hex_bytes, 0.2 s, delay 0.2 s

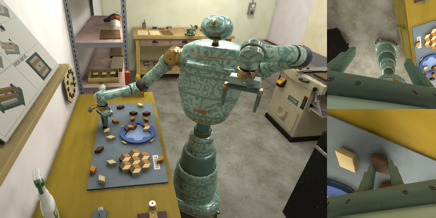R -370 894 1256, 0 100 0, -69 0 73, 29. L 311 433 757, 0 100 0, -92 0 39, 110. Base. Camera 935, 2 52 85, 100 -4 0

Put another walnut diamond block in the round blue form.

7D27626E27FB80979BCE9800800800800800800000800800800
